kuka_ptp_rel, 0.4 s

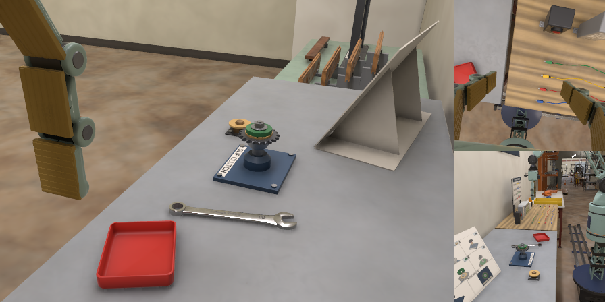R joints 0 26 116 0 38 0, 683 3 303, 0 0 -100, 1 -100 0, 137. Torso joints 229. Camera 874 -124 457, -29 84 -46, 94 33 2

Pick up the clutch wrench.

PTP_REL {A1 -7.50, A2 0.52, A3 -0.30, A4 0.08, A5 -0.02, A6 5.09}
GRIP(68.6)
